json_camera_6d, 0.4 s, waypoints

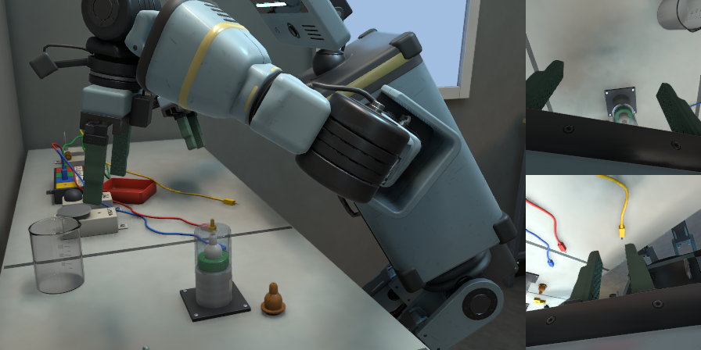R -154 -72 1200, 34 94 0, 39 -13 91, 28. L -199 5 669, -17 95 27, -2 -28 96, 110. Base. Camera 1273, 1 -96 -29
{"right": {"position": [-0.154, -0.072, 1.200], "rotation": [-0.859, 0.308, 0.408, 0.386, -0.134, 0.913], "gripper": 0.028}, "left": {"position": [-0.199, 0.005, 0.669], "rotation": [-0.985, -0.161, -0.063, -0.016, -0.279, 0.960], "gripper": 0.110}, "base": [0.000, 0.000, 0.000]}

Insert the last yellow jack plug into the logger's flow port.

{"right": {"position": [-0.108, -0.005, 1.202], "rotation": [-0.578, 0.565, 0.588, 0.565, -0.243, 0.789], "gripper": 0.028}, "left": {"position": [-0.199, 0.005, 0.670], "rotation": [-0.985, -0.161, -0.063, -0.016, -0.279, 0.960], "gripper": 0.110}, "base": [0.000, 0.000, 0.000]}
